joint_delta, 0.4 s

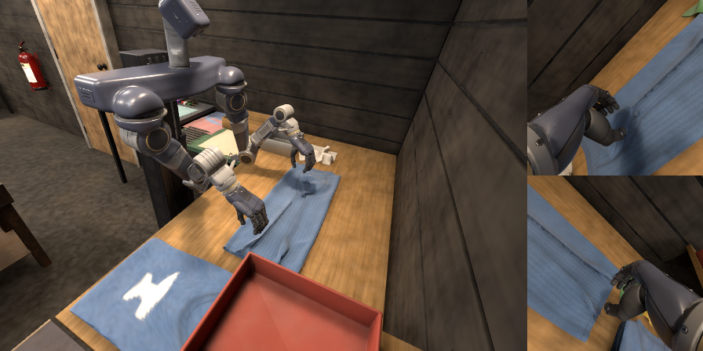R joints -81 35 82 135 -22 -98 -32, 380 -141 931, 2 0 -100, 99 16 2, 36, tips 15 21 124, 21 72 126, 4 72 125, -12 73 122, -28 75 109. L joints 61 21 -47 129 29 -104 -5, 399 250 935, 1 0 -100, -98 18 -1, 37, tips 15 -21 124, 21 -73 125, 4 -73 125, -12 -74 122, -28 -76 110. Torso joints 562. Base. Camera 634 -614 1469, -35 75 -55, 89 45 5

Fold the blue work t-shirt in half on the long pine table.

R537477521514594436408502t500500500i500501500m500501500r500501500l500501500 L364604471404536553569502t500501500i500499500m500500500r500500500l500499500 B500500500
